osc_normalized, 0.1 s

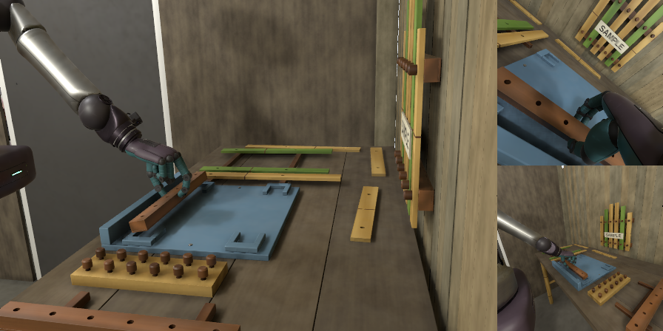R 419 239 55, 19 0 -98, 98 0 19, 28, tips 16 25 124, 23 68 125, 6 68 125, -10 43 56, -22 42 51. Base. Camera 821 -650 362, -24 94 -26, 97 23 -5

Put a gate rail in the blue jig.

[0.000, -0.001, -0.012, 0.000, 0.000, 0.000, 0.73, 0.000, 0.000, 0.000, 0.000, 0.000, 0.000, 0.000, 0.000, 0.000, 0.000, 0.000, 0.000, 0.000, 0.000, 0.000, 0.000, 0.000, 0.000]
